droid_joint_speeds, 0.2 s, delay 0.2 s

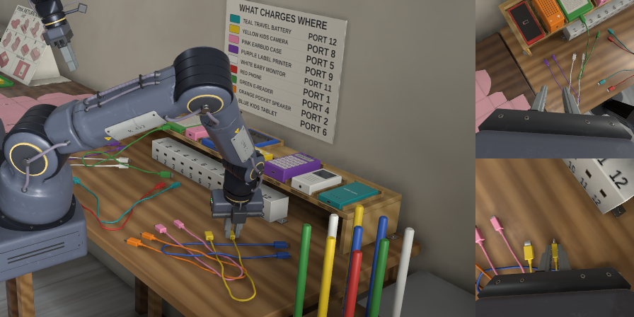R joints 47 48 32 104 -43 29 -50, 474 -273 15, 19 32 -93, 86 -51 0, 11. L joints 15 14 -21 88 9 61 -76, 450 437 262, 28 -20 -94, -58 -81 0, 30. Torso joints 539. Base. Camera -403 -1260 696, 62 70 -35, 76 -65 5

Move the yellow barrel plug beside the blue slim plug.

[0.00, -0.33, -0.08, -0.04, 0.26, -0.04, 0.49, 1.00, 0.00, 0.00, 0.00, 0.00, 0.00, 0.00, 0.00, 0.72, 0.000, 0.000, 0.000, 0.00]
